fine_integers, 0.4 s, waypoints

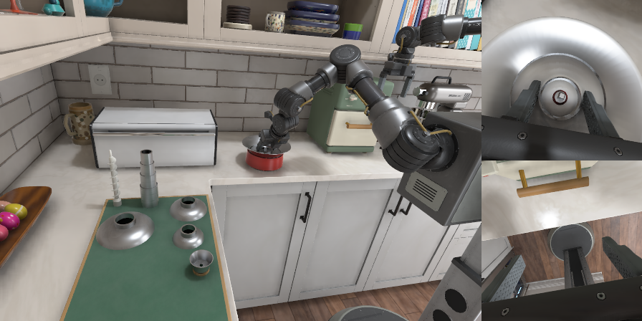R 457 5 337, 0 0 -100, 0 -100 0, 110. L 544 475 74, 61 5 -79, 7 -100 0, 59. Camera -456 883 532, 86 -26 -44, -25 -97 8
45737,467,33744,31413,11,-3,11000,54352,47531,7368,-29430,-1002,-10142,5915

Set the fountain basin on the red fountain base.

45701,437,33778,31418,10,6,11000,54375,47546,7348,-29522,-1043,-10093,7814
